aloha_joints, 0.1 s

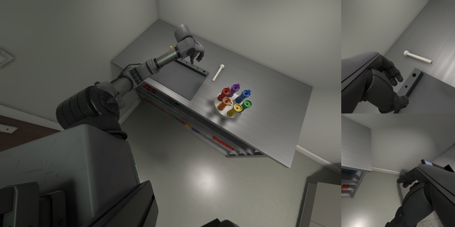R joints -9 120 130 72 -39 61, 486 -386 1225, 0 0 -100, 100 0 0, 96, tips 15 -12 123, 26 105 124, 5 106 125, -16 106 122, -40 102 103. L joints 17 47 95 39 -73 14, 544 544 1035, 2 0 -100, -98 -18 -2, 30, tips 15 -24 124, 22 -69 125, 5 -70 126, -11 -40 66, -27 -37 60. Torso joints 766. Base. Head 69 69. Camera 180 52 1613, 13 34 -93, 93 -36 0
[0.296, 0.818, 1.652, 0.683, -1.279, 0.240, 0.31, 0.015, -0.024, 0.124, 0.022, -0.069, 0.125, 0.005, -0.070, 0.126, -0.011, -0.040, 0.066, -0.027, -0.037, 0.060, -0.158, 2.094, 2.261, 1.263, -0.681, 1.065, 1.00, 0.015, -0.012, 0.123, 0.026, 0.105, 0.124, 0.005, 0.106, 0.125, -0.016, 0.106, 0.122, -0.040, 0.102, 0.103, 0.766, 0.000, 0.000, 0.000, 1.199, 1.199]

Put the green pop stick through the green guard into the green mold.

[0.275, 0.899, 1.554, 0.728, -1.194, 0.266, 0.32, 0.015, -0.024, 0.124, 0.022, -0.069, 0.125, 0.005, -0.070, 0.125, -0.011, -0.040, 0.066, -0.027, -0.037, 0.060, -0.158, 2.095, 2.261, 1.263, -0.681, 1.066, 1.00, 0.015, -0.012, 0.123, 0.026, 0.105, 0.124, 0.005, 0.106, 0.125, -0.016, 0.106, 0.122, -0.040, 0.102, 0.103, 0.766, 0.000, 0.000, 0.000, 1.198, 1.199]
